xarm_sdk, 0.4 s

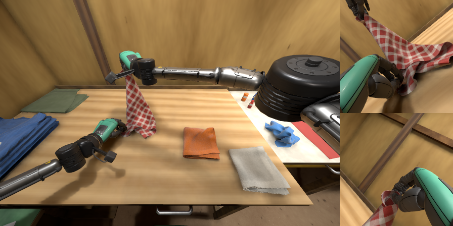R 671 197 1068, 60 40 -69, 58 39 72, 0, tips 15 48 121, 20 59 126, 4 55 125, -13 51 122, -28 52 109. L 511 226 847, 55 -12 -83, -81 18 -56, 0, tips 15 -52 119, 27 -54 125, 4 -54 124, -13 -50 122, -28 -52 110. Base. Head 0 32. Camera 164 0 1262, 75 0 -66, 0 -100 0
right.set_servo_cartesian([670.6, 196.5, 1068.4, 134.0, 0.2, 123.7])
right.set_gripper_position(0)
right.move_thumb(14.5, 48.1, 121.1)
right.move_index(19.6, 58.9, 125.8)
right.move_middle(4.3, 55.0, 125.2)
right.move_ring(-12.5, 50.6, 121.7)
right.move_little(-27.9, 52.2, 109.3)
left.set_servo_cartesian([510.9, 225.9, 847.3, -146.1, 0.1, -102.4])
left.set_gripper_position(0)
left.move_thumb(15.3, -51.7, 119.4)
left.move_index(27.1, -53.7, 124.9)
left.move_middle(4.2, -53.7, 124.2)
left.move_ring(-12.6, -50.2, 121.7)
left.move_little(-27.9, -52.2, 109.5)
base.move(0.0, 0.0, 0.0)
head.move(0.1, 31.6)

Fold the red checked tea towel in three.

right.set_servo_cartesian([681.5, 190.7, 1039.0, 135.0, 0.3, 123.6])
right.move_thumb(19.4, 71.7, 107.9)
right.move_index(19.7, 37.8, 116.7)
right.move_middle(4.5, 46.3, 120.7)
right.move_ring(-12.5, 51.0, 121.7)
left.set_servo_cartesian([506.8, 240.2, 866.2, -148.6, 0.2, -106.5])
left.move_thumb(19.1, -71.4, 108.0)
left.move_index(19.4, -36.3, 116.7)
left.move_middle(4.8, -45.2, 120.6)
left.move_ring(-12.6, -50.1, 121.7)
left.move_little(-27.9, -51.2, 109.5)
base.move(0.0, 0.2, 0.0)
head.move(0.0, 31.7)
